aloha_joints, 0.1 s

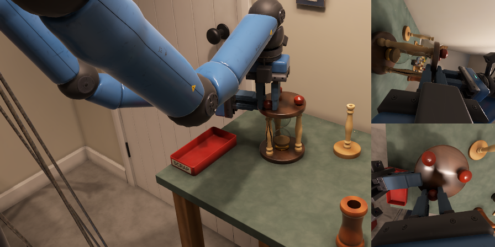R joints -19 32 73 0 -106 167, 590 -42 168, 0 0 -100, 53 -85 0, 24. L joints -2 18 51 101 -64 -24, 609 4 146, 45 -89 0, 0 0 100, 13. Torso joints 787. Base. Camera -96 -718 718, 46 72 -52, 79 -60 -12
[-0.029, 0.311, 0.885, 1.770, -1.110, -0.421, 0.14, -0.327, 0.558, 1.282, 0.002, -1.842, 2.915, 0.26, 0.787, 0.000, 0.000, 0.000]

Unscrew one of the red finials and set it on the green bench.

[-0.029, 0.312, 0.883, 1.768, -1.113, -0.420, 0.01, -0.327, 0.559, 1.280, 0.002, -1.841, 2.858, 0.00, 0.787, 0.000, 0.000, 0.000]
